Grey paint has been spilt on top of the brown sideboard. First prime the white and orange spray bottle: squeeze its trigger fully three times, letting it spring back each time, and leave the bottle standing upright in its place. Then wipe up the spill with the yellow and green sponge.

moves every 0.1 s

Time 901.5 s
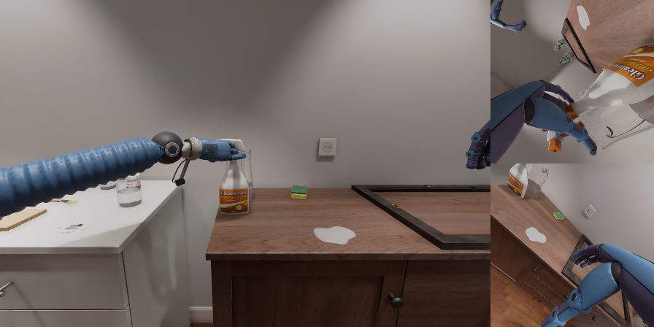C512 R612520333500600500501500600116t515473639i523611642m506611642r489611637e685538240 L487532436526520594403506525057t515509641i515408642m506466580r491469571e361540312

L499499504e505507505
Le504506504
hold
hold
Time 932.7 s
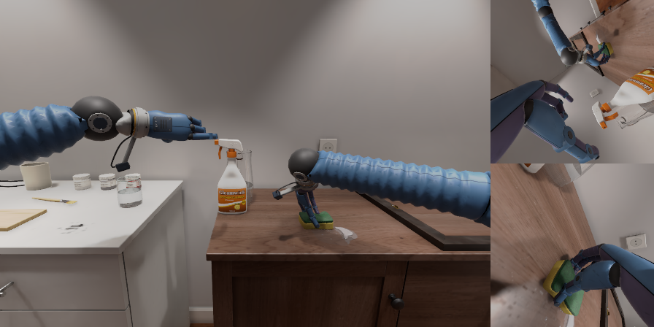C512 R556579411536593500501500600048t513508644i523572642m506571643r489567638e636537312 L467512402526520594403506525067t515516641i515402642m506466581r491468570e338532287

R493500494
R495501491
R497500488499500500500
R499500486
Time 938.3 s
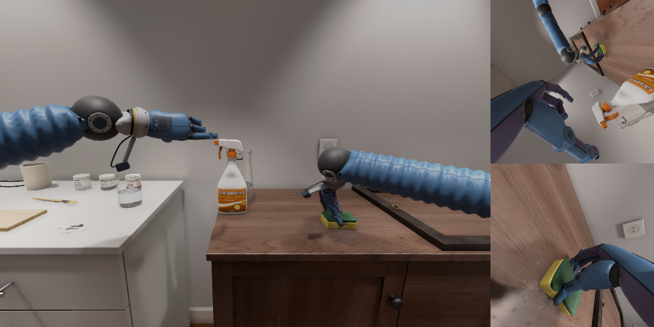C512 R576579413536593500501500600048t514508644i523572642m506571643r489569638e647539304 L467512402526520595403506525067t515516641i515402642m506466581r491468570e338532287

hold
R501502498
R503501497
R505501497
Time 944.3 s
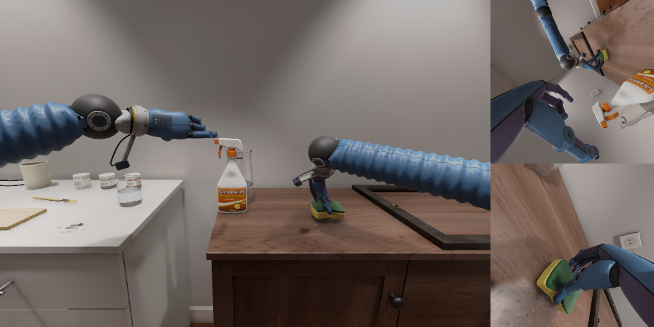C512 R570573419536593502498499600048t515509644i524573643m506571643r489568638e640534308 L467512402526520594403506525067t515516641i515402642m506466581r491468570e338531286

R502515492499505500500e499509503
R501511496500502500500e498506503
R502513497e499509503
R502506499
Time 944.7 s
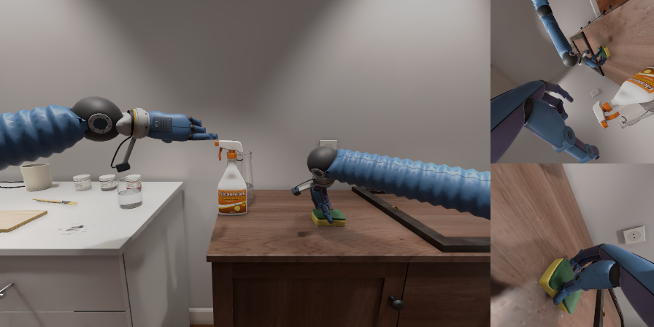C511 R570579418536593500501499600048t515509644i524573643m506571643r489569638e641537308 L467512402526520595403506525067t515516641i515402642m506466581r491468570e338532287

R502507499
R502502499
hold
R504502498
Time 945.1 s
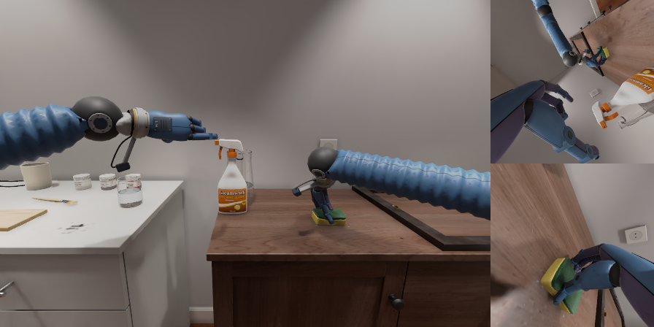C512 R571579418536593500501500600048t514509644i524573642m506571643r489569638e642538308 L467512402526520594403506525067t515516641i515402642m506466581r491468570e338532287

R505502498
R509501498
R512501498
R514502498
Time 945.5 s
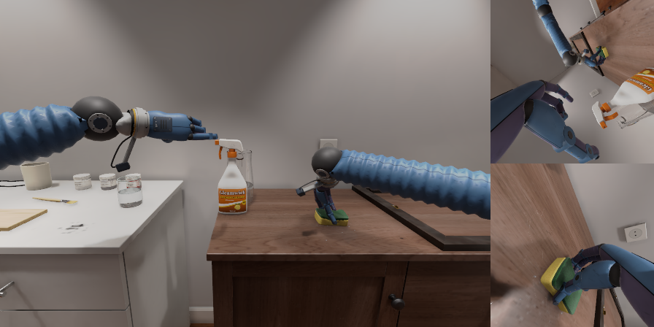C512 R574579417536593500501500600048t516509644i524573642m506571643r489569638e644538307 L467512402526520594403506525067t515516641i515402642m506466581r491468570e338532287

R515502497
R514501497
R513501498
R510502498
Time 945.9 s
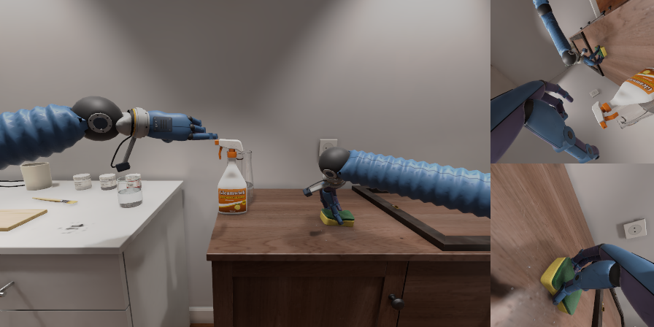C512 R579579417536593500501500600048t516509644i524573642m506571643r489569638e646539305 L467512402526520594403506525067t515516641i515402642m506466581r491468570e338532287

hold
R504501498
R504501497
R504501497
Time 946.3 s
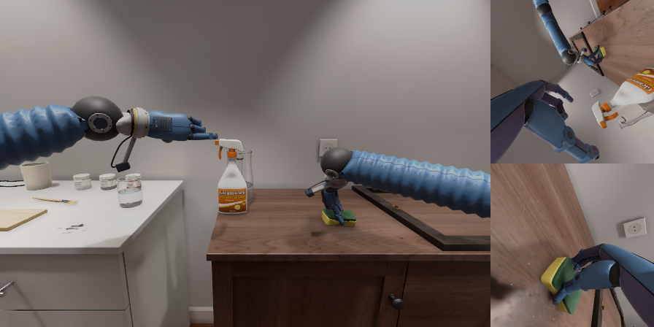C512 R579579416536593500501500600048t516509644i524573642m506571643r489569638e647539304 L467512402526520594403506525067t515516641i515402642m506466581r491468570e338532287

R503501496
R502501494
R501501492e501499499
R500501490
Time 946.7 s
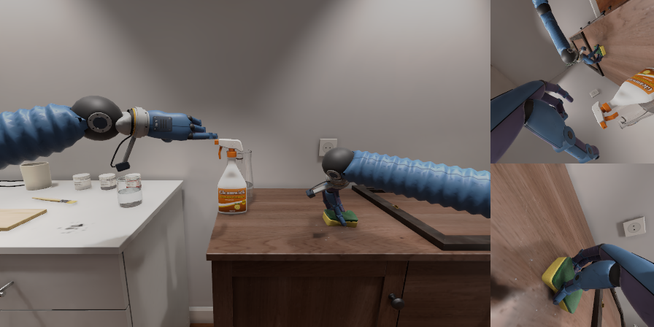C512 R579579414536593500501500600048t515509644i524573643m506571643r489569638e648539302 L467512402526520594403506525067t515516641i515402642m506466581r491468570e338532286

R499501489
R499501488
R499501488
R499501490
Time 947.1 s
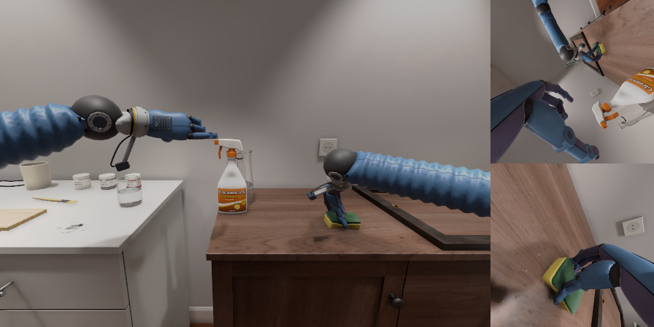C512 R579579410536593500501499600048t515510644i523573643m506571643r489569638e650538301 L467512402526520595403506525067t515516641i515402642m506466581r491468570e338532286

R498501492
R497501495
R497501497
R497501497
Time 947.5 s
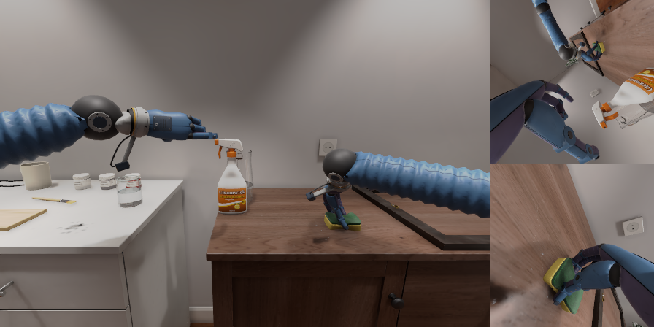C512 R578579408536593500501499600048t514510644i523573643m506571643r489569638e651538300 L467512402526520595403506525067t515516641i515402642m506466581r491468570e338532287

R497501497
R497498498
R497494499
R497487502500499500500
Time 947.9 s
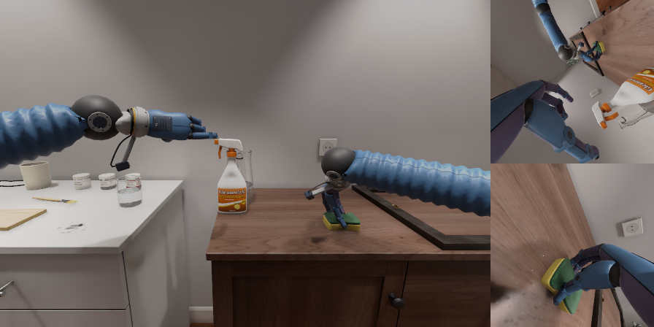C512 R576578408536593500500500600048t514509644i523573643m506571643r489569638e650538301 L467512402526520595403506525067t515516641i515402642m506466581r491468570e338532286

R496480506500497500500
R492478517500492500500e488492509
R488480528500486500500e483493513
R485482534500483500500
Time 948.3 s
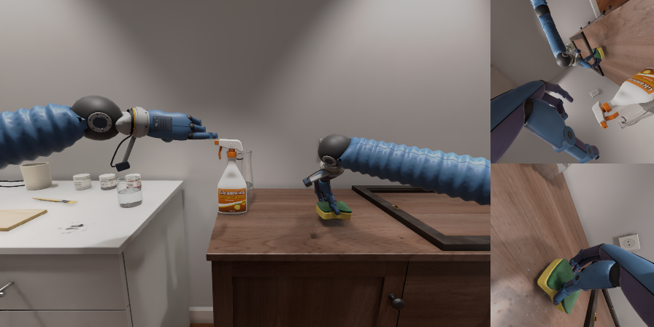C512 R572570418536593505486500599048t515509644i524573643m506571643r489568638e646535304 L467512402526520595403506525067t515516641i515402642m506466581r491468570e338532287

R485484536500482500500
R485483537501482500500
R486483536501482500500
R489485529501485501500e479502516
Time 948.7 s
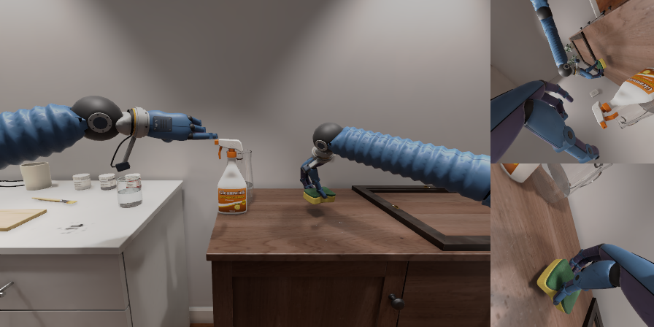C512 R566563434533593513460501592048t515509644i524573643m506571643r489568638e637535311 L467512402526520595403506525067t515516641i515402642m506466581r491468570e338532286

R492490521501489501500e484501511 Le501504503
R496494511
R499494502501498500500
R501500498
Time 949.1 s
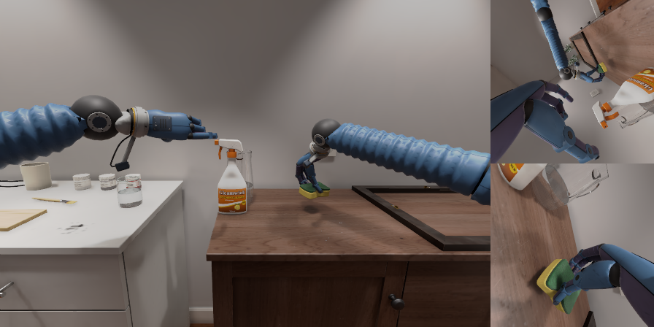C512 R564561438532593517454500589048t515509644i524573643m506571643r489568638e633534314 L467512402526520595403506525067t515516641i515402642m506466581r491468570e338532286

hold
hold
hold
R501497499
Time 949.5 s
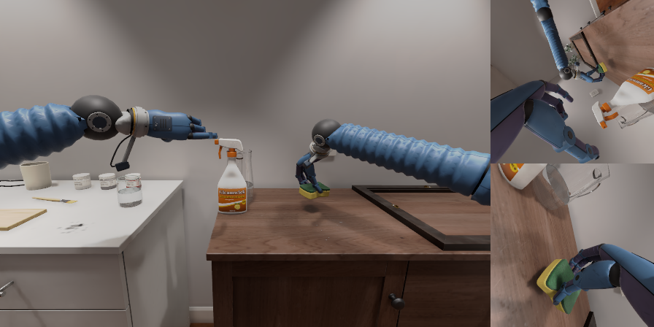C512 R564561438532593517454500589048t515509644i524573643m506571643r489568638e633534313 L467512402526520595403506525067t515516641i515402642m506466581r491468570e338532286

R500497499
R500498499
hold
hold
